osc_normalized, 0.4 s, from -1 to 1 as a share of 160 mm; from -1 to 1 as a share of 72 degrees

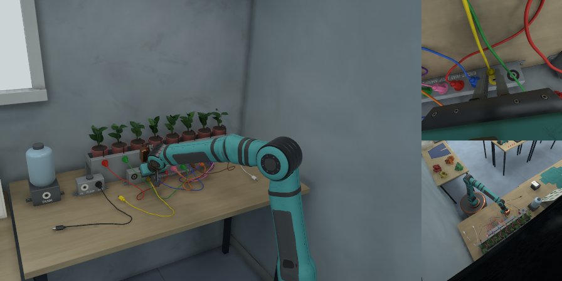R 866 125 52, 63 -12 -77, 18 98 0, 16. Camera -440 917 910, 68 -61 -40, -65 -76 5

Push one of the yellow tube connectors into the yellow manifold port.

[0.080, -0.017, -0.004, 0.000, 0.000, 0.000, 1.00]
